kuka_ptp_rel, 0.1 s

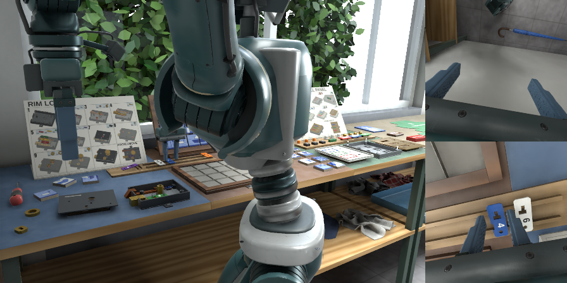R joints 72 78 -93 81 -91 69 -132, 408 -532 39, 0 0 -100, 71 71 0, 34. L joints 18 128 4 137 133 -79 78, 252 299 319, -1 -1 -100, -64 76 0, 110. Torso joints 407. Base. Camera -84 737 452, 24 -94 -25, -97 -25 2

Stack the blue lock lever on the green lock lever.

R: PTP_REL {A1 -0.39, A2 -0.16, A3 -0.15, A4 -0.22, A5 0.03, A6 -0.55, A7 -0.06}
L: PTP_REL {A1 0.06, A2 -0.01, A3 -0.03, A4 0.02, A5 0.00, A6 -0.01, A7 0.00}
